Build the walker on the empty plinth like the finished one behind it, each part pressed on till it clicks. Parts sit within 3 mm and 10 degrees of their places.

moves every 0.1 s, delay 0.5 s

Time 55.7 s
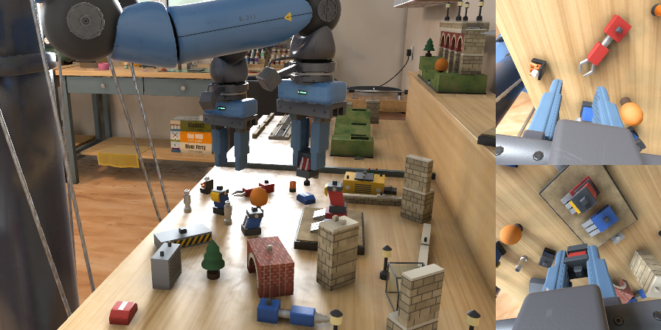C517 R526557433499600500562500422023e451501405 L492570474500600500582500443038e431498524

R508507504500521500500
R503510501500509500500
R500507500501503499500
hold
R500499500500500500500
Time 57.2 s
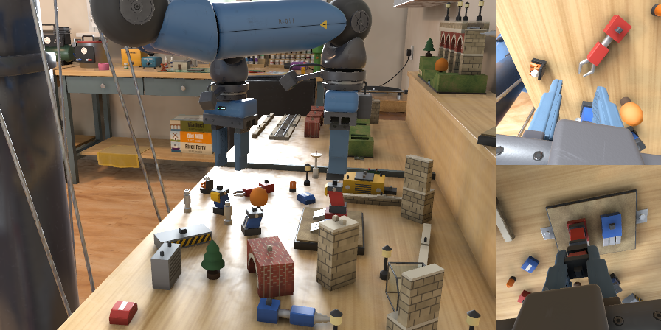C517 R537561439500600500479500402023e463498410 L492570474500600500582500443038e431498524

hold
hold
hold
R500506500
R500510500
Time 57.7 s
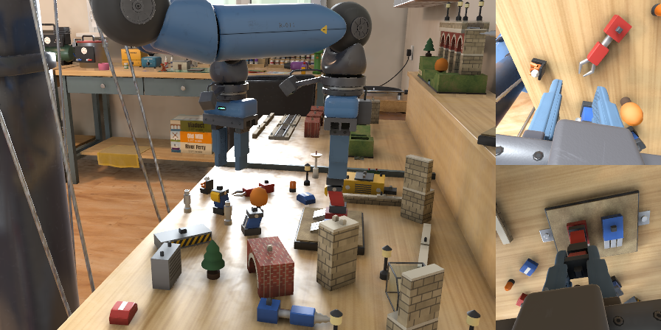C517 R537563439499600500479500402023e463498410 L492570474500600500582500443038e431497524

R500513500
R500517500
hold
hold
R500509500
R500503500
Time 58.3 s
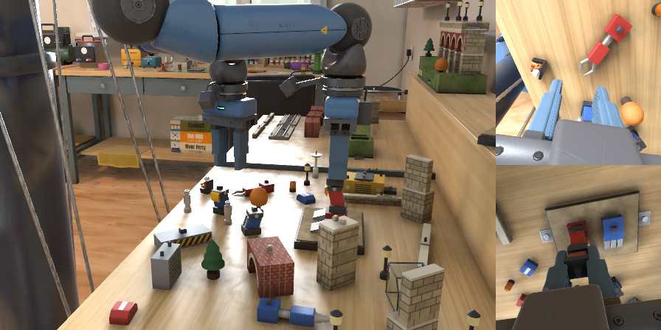C517 R537563439500600500479500402023e464497410 L491570474501600500582499443038e431497524

R500500500
R500498500
R500497500
hold
hold
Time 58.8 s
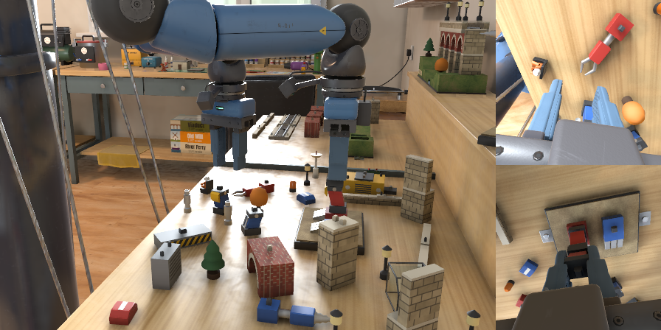C517 R537564439500600501479501402023e463498410 L491570474501600500582499443038e431498524

hold
R500497500499500500510
R500497500499500500508
hold
hold
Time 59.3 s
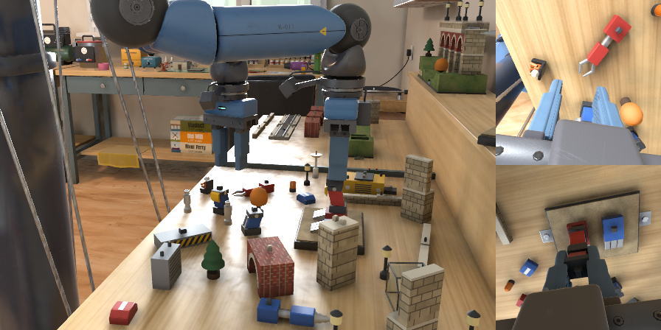C517 R537564439500600501479501402023e463498410 L492570474500600500582500443038e431498524

hold
hold
hold
hold
hold
hold
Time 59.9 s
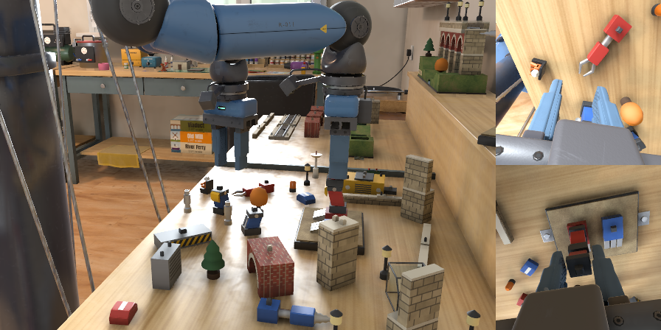C517 R537563439500600500479500402033e463498410 L492570474500600500582500443038e431497524

hold
R500494500
R500486500
R499478500
R496475499
R489481495500498500500
R479490491500495500500
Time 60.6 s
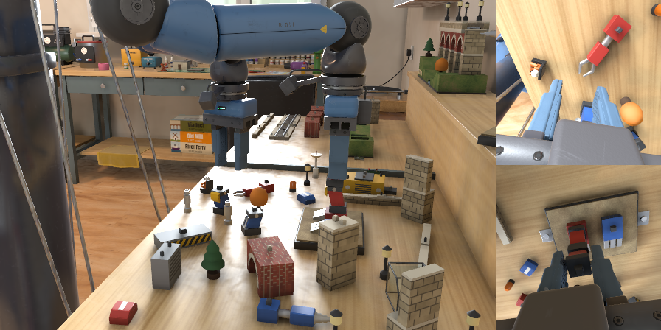C517 R537562439500600500479500402031e463498410 L492570474500600500582500443038e431498524

R468496487500492501500
R460499484500490501519
R455500481500489500500
R453501480500489500500
R452501480500489500500
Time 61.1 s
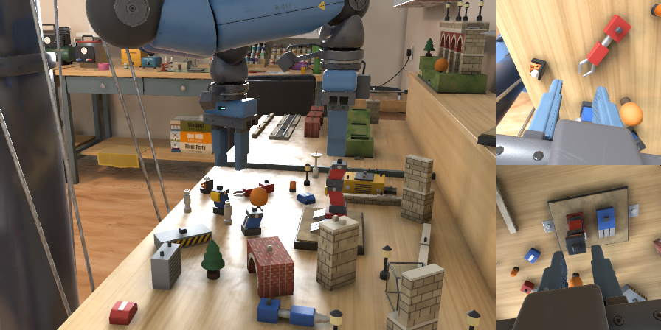C517 R534552437500600500481500402031e458500408 L492570474500600500582500443038e431498524

R453500481500488500500
R453500481499488501500
R453502480499489501500
R453508480500489500500
R453514480500489500500 L499500499
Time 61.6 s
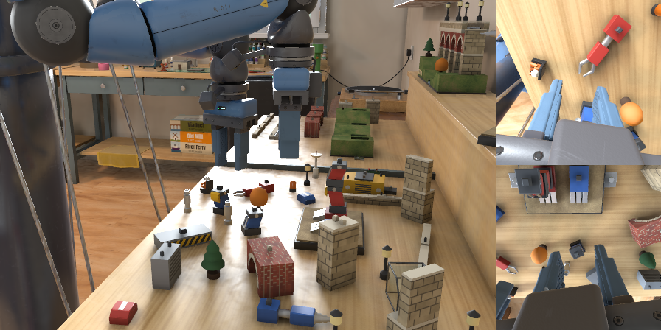C517 R510552428500600500501500400050e433503398 L492570474500600500582500443038e431498524

R453523481500488500500 L498500492
R454531481500488500500 L497500482
R458532482500490500500 L495500469500501500500
R464529485500492500500 L494500460
R475521489500494501500 L494499465500501501500
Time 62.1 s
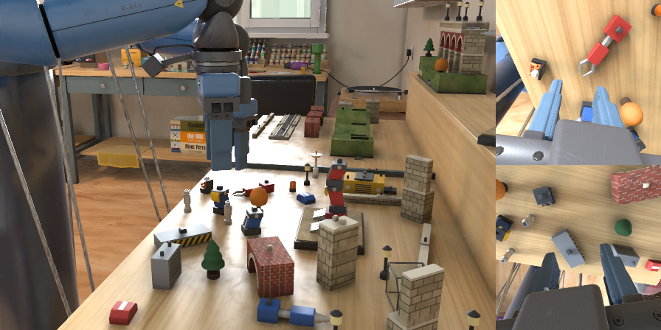C517 R484554417500600500523500403050e406499388 L492570474500600500582500443038e431498524

R485513493500496501500 L496499476
R493506497 L498500489
L499500497
R500499501
hold
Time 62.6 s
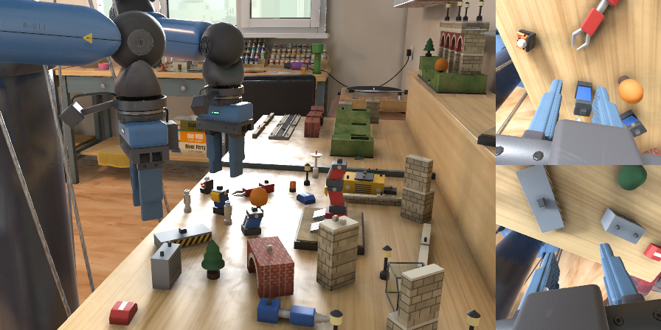C517 R461570408500600500541500409050e388490382 L489570459501600500582500442038e442501522

hold
hold
L499503500500499500500
L498506500
L499511500500499500500
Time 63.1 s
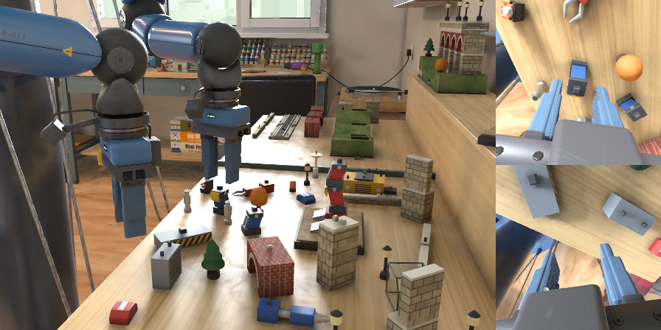C517 R458572407500600500543500410050e386489382 L488570455500600500582500442038e444501521

L500514499
L500516500
L500515500
L500513500
L500509500
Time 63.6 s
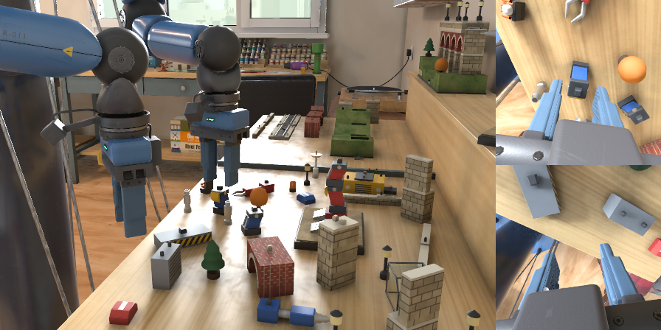C517 R458572407500600500543500410050e386489382 L488574455500600500582500443038e444501521

L500505500
hold
hold
L500499500500500500462
hold
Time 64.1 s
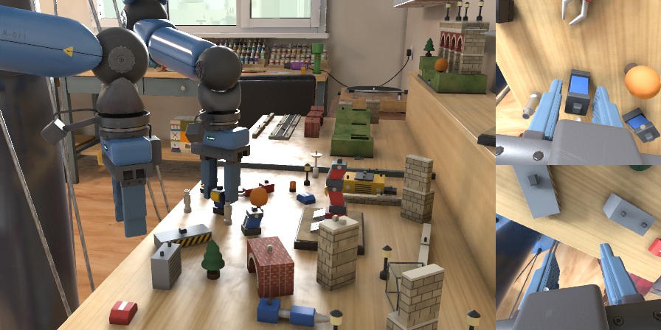C517 R458572407500600500543500410050e386489382 L488581455500600500582500443038e445501519

hold
hold
hold
hold
hold
hold
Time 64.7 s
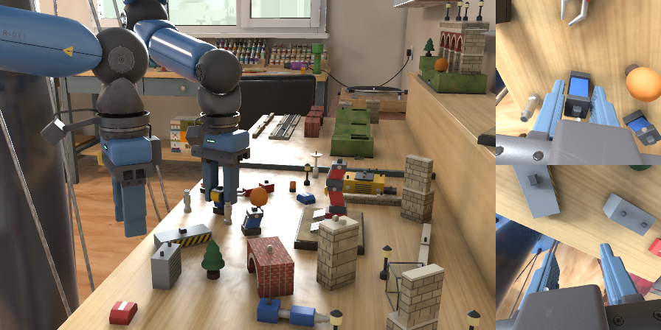C517 R458572407500600500543500410050e386489382 L488581455500600500582500443023e445501519

L500494500
L500487500
L500476500
L500466500
L505457497500504500500
L512452492500509500500
R500500500 L523451485500516500500
L533453479500523500500
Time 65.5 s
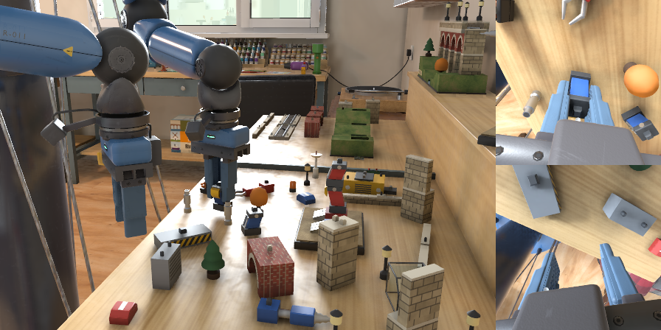C517 R458572407500600500543500410050e386489382 L488575455500600500582500443023e444501520

L540460474501528500500
L544470472501531500500
L545483472500533500500
L545494472500533500500
L544505472500533499500
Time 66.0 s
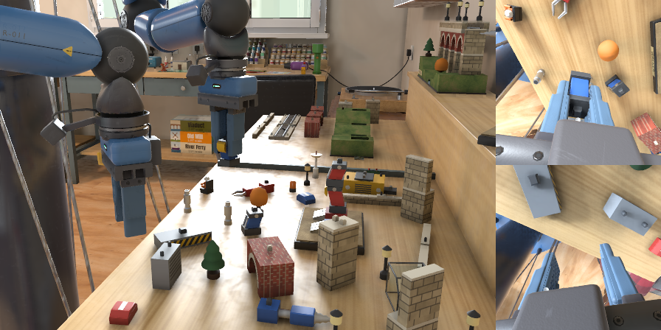C517 R458572407500600500543500410050e386489382 L495552450500600499570499429023e449503512

L542515474499531499500
L535525478499526500500
L526533483500520500500
L515538490500512499500
L506538496499505499500
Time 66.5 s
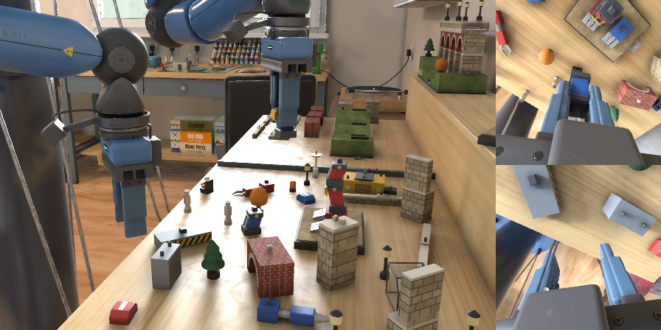C517 R458572407500600500543500410050e386489382 L519542435499600500517500402023e468501490

L501535500
L499531501
L499522501
L499513500
L500506500
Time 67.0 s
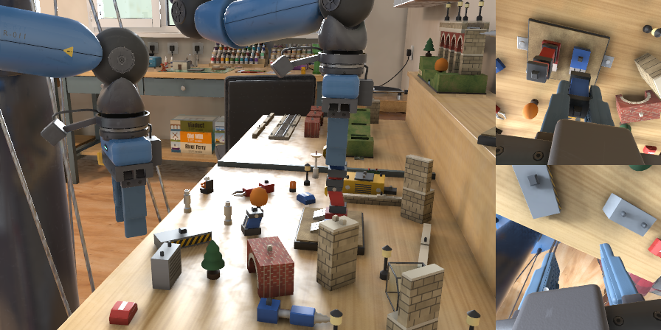C517 R458572407499600500543500410050e386489382 L534558425499600501480500402023e478498481

hold
hold
hold
L499500500500501500500
L499501500
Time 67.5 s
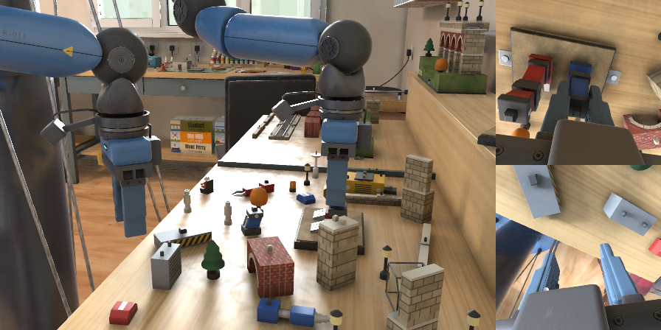C517 R458572407500600500543500410050e386489382 L534570425499600500479500402023e478498481

L499504500
L500506500
L500506500
L500505500
L500503500
hold
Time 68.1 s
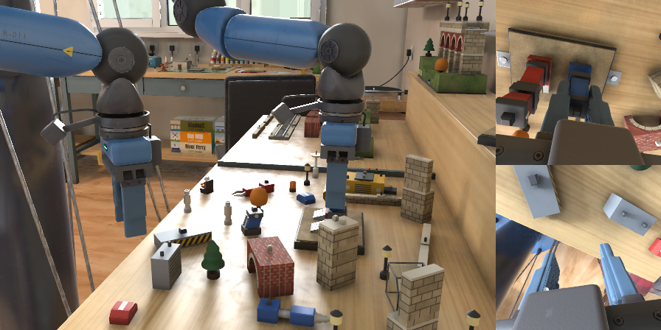C517 R458572407500600500543500410050e386489382 L534571425500600500478500402023e478498481

hold
hold
L500506500
L500509500
L500513500
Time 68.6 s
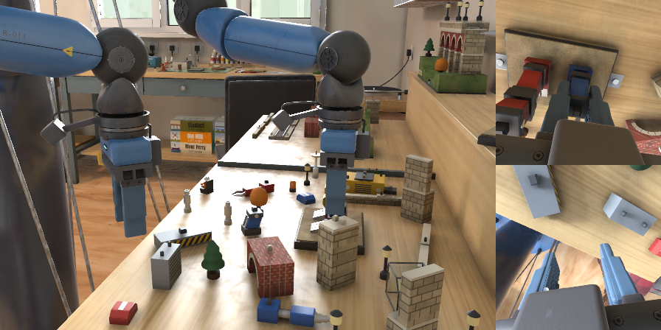C517 R458572407500600500543500410050e386489382 L534573425500600500478500402023e479497480

L499516500500500500500
R502500499500500500500 L500517500
hold
hold
hold
L500509500
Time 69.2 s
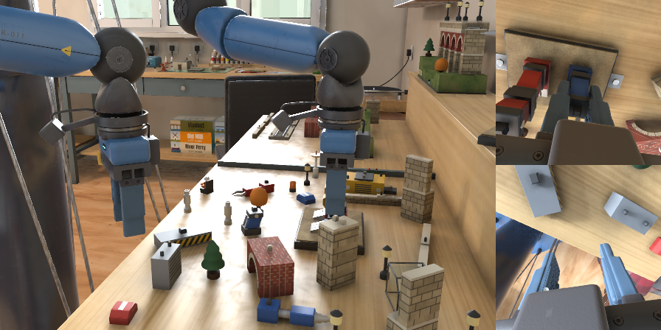C517 R458572407500600500543500410050e386489382 L534573425500600500479500402023e479497480

L500503500
L500499500
L500497500
hold
hold
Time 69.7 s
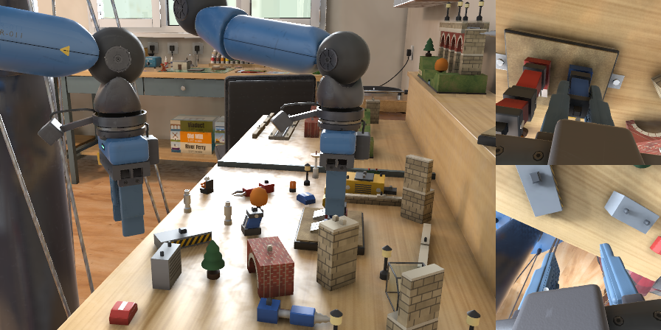C517 R458572407500600500543500410050e386489382 L534573425500600500479500402023e479497480

hold
hold
L500497500500500500510
L500497500500500500508
hold
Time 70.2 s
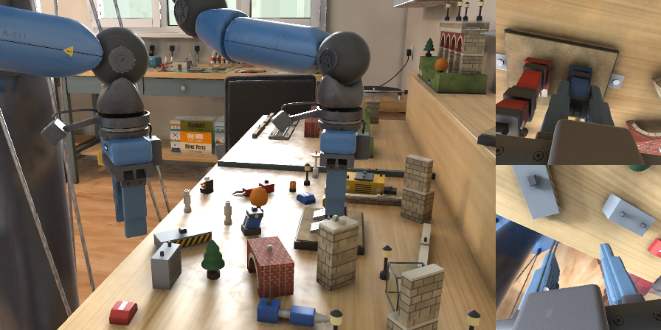C517 R458572407500600500543500410050e386489382 L534573425500600500479500402023e479498481

hold
hold
hold
hold
hold
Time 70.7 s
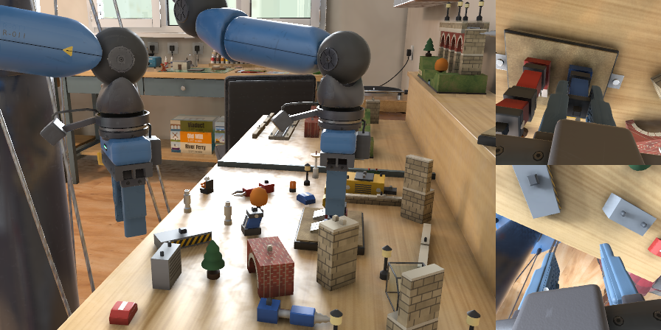C517 R458572407500600500543500410050e386489382 L534573425500600500479500402033e479497481

R500500500 L499500500
hold
hold
hold
L500491500
